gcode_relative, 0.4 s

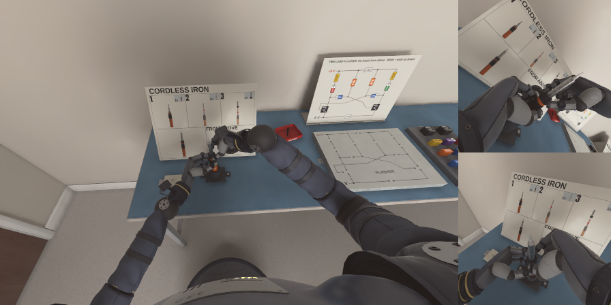R 498 -7 150, -6 53 -84, 99 11 0, 8, tips 11 29 123, 15 62 125, 7 44 64, -10 41 57, -22 41 52. L 497 -8 111, 26 -96 0, -96 -26 0, 15, tips 16 -32 124, 21 -61 125, 5 -63 125, -13 -65 121, -27 -61 109. Base. Head -8 53. Camera 124 -12 640, 60 -8 -80, -14 -99 0

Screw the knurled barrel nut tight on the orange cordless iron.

T1 G91 G1 X-1.0 Y-1.0 Z0.2 A0.2 B-0.8 C-15.5 S0.0
T1 M100 (thumb) 2.2 0.0 0.2
T1 M100 (index) 0.0 0.3 1.1
T1 M100 (middle) 0.1 1.1 -1.0
T1 M100 (ring) -0.4 2.1 -1.8
T1 M100 (little) -0.3 0.9 -0.6
T2 G91 G1 X0.0 Y0.0 Z0.0 A0.0 B0.0 C0.0 S0.5
M100 (base) -0.1 0.0 -0.1
